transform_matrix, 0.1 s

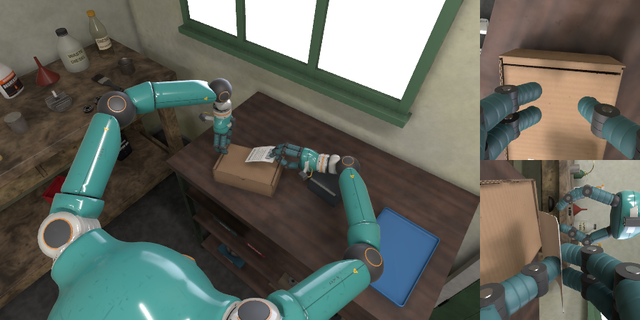R 621 -68 972, -4 99 -16, 0 16 99, 0, tips 0 -7 145, 12 7 146, -12 7 146. L 607 117 953, -2 0 -100, 99 12 -2, 30, tips 0 24 146, 12 -23 147, -12 -23 147. Base. Camera -35 -290 1735, 58 32 -75, 44 -90 -4
right matrix: -0.999 0.002 -0.036 0.621 -0.035 0.165 0.986 -0.068 0.008 0.986 -0.164 0.972; gripper: 0.000; thumb: 0.000 -0.007 0.145; index: 0.012 0.007 0.146; middle: -0.012 0.007 0.146
left matrix: -0.118 0.993 -0.018 0.607 0.993 0.118 -0.001 0.117 0.002 -0.018 -1.000 0.953; gripper: 0.030; thumb: 0.000 0.024 0.146; index: 0.012 -0.023 0.147; middle: -0.012 -0.023 0.147
base: 0.000 0.000 0.000

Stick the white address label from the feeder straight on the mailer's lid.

right matrix: -0.994 -0.018 -0.112 0.619 -0.114 0.169 0.979 -0.041 0.001 0.985 -0.170 0.958; thumb: 0.000 0.000 0.141; index: 0.012 0.001 0.144; middle: -0.012 0.002 0.144
left matrix: -0.117 0.993 -0.018 0.606 0.993 0.117 -0.002 0.117 0.001 -0.018 -1.000 0.953; thumb: 0.000 0.024 0.145
